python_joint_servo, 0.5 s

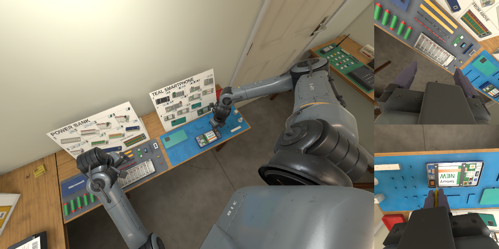R joints 15 77 -58 108 -52 -24 -56, 271 -430 88, 0 0 -100, 29 96 0, 13. L joints 17 -7 -16 94 -6 -112 23, 495 87 221, 0 0 -100, 0 -100 0, 94. Torso joints 594. Base. Head -52 66. Camera 197 -47 902, 25 -32 -91, -79 -62 0
right.servo_j([0.254, 1.345, -1.006, 1.883, -0.905, -0.417, -0.973])
right.gripper.move(0.013)
left.servo_j([0.295, -0.129, -0.278, 1.637, -0.102, -1.958, 0.398])
left.gripper.move(0.094)
torso.move(0.594)
base.move(0.000, 0.000, 0.000)
head.move(-0.906, 1.152)

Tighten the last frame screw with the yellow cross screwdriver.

right.servo_j([0.201, 1.341, -0.950, 1.884, -0.907, -0.428, 0.134])
right.gripper.move(0.008)
left.servo_j([0.296, -0.129, -0.278, 1.638, -0.102, -1.959, 0.398])
